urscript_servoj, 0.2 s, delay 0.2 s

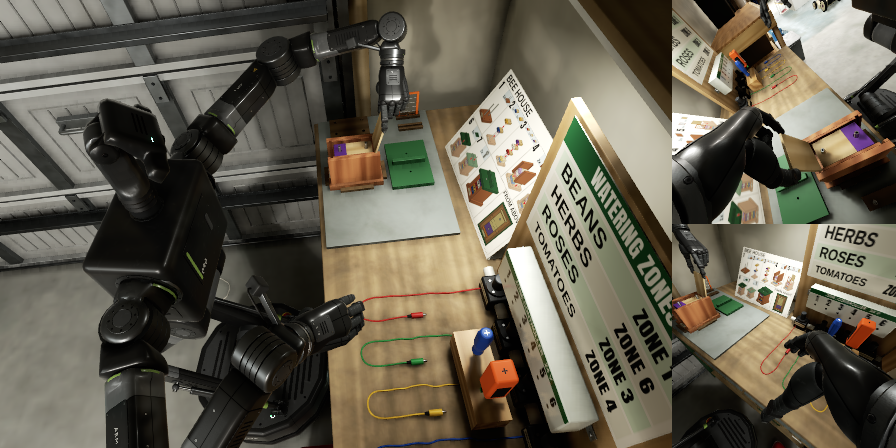R joints 92 71 -62 124 -73 67 -136, 368 -164 258, -19 46 -87, 92 39 0, 96, tips 15 -12 123, 21 106 124, 4 106 125, -13 107 122, -28 104 102. L joints 114 58 -103 57 135 -101 -73, 472 408 222, -13 -2 -99, -14 99 0, 41, tips 15 -8 124, 15 -85 125, 6 -45 63, -10 -43 56, -22 -42 51. Torso joints 287. Base. Camera 486 -492 1015, -12 57 -81, 99 7 -9
servoj([1.6106, 1.2428, -1.0739, 2.1703, -1.2787, 1.1617, -2.3779]) # right
rq_move(0) # right
set_thumb([0.015, -0.012, 0.123]) # right
set_index([0.021, 0.106, 0.124]) # right
set_middle([0.004, 0.106, 0.125]) # right
set_ring([-0.013, 0.107, 0.122]) # right
set_little([-0.028, 0.104, 0.102]) # right
servoj([1.9955, 1.0124, -1.7900, 1.0003, 2.3559, -1.7590, -1.2783]) # left
rq_move(145) # left
set_thumb([0.015, -0.008, 0.124]) # left
set_index([0.015, -0.085, 0.125]) # left
set_middle([0.006, -0.045, 0.063]) # left
set_ring([-0.010, -0.043, 0.056]) # left
set_little([-0.022, -0.042, 0.051]) # left
set_torso([0.287])
set_base([0.000, 0.000, 0.0000])

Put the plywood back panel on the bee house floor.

servoj([2.0238, 1.1303, -1.7668, 1.1955, 2.3086, -1.6484, -1.2671]) # left
rq_move(185) # left
set_thumb([0.016, -0.027, 0.123]) # left
set_index([0.016, -0.067, 0.124]) # left
set_ring([-0.010, -0.043, 0.055]) # left
set_little([-0.021, -0.041, 0.051]) # left
